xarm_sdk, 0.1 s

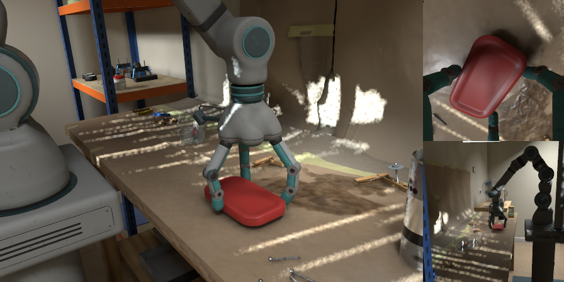R 398 -129 31, 0 0 -100, 100 0 0, 123, tips 0 -76 179, 60 34 179, -60 34 179. Camera 6 -638 358, 49 81 -33, 84 -54 -7
arm.set_servo_cartesian([398.4, -129.4, 31.2, -179.8, 0.0, 89.8])
arm.set_gripper_position(569)
arm.move_thumb(0.0, -76.1, 178.8)
arm.move_index(59.9, 34.4, 178.7)
arm.move_middle(-60.1, 34.5, 178.7)

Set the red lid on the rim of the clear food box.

arm.set_servo_cartesian([399.1, -126.8, 59.7, -179.8, -0.1, 89.6])
arm.set_gripper_position(500)
arm.move_thumb(0.0, -67.6, 178.9)
arm.move_index(48.8, 28.4, 177.7)
arm.move_middle(-49.4, 28.5, 177.7)
